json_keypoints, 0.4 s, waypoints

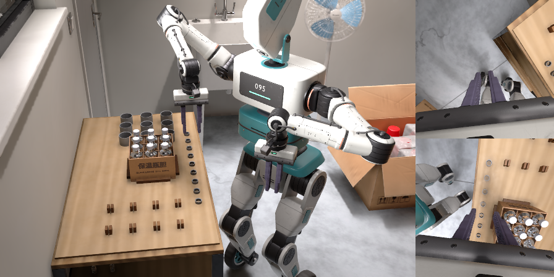R 319 -192 242, 0 0 -100, 78 -63 0, 45. L 363 238 206, 0 0 -100, 36 -93 0, 20. Base. Camera 1409 944 1145, -62 -59 -51, -69 72 0
{"right": {"points": [319.8, -192.3, 361.9, 294.0, -171.4, 242.1, 344.9, -212.6, 241.8]}, "left": {"points": [362.9, 238.4, 326.3, 369.9, 219.6, 206.3, 355.7, 256.8, 206.3]}, "base": [0.0, 0.0, 0.000]}

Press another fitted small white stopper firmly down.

{"done": true}
